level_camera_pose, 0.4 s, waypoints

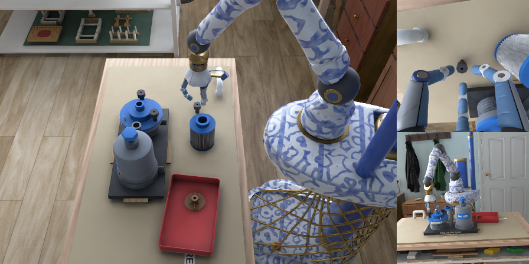R -1 980 934, -1 100 0, -60 0 -80, 38, tips 0 -27 146, 23 14 146, -23 14 147. Base. Camera 1874, 0 78 62, 100 0 0
R500745484499600500440500420038t500500500i500500500m500500500 B500500500

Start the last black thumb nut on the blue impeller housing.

R499754484500600500440500420038i500499500
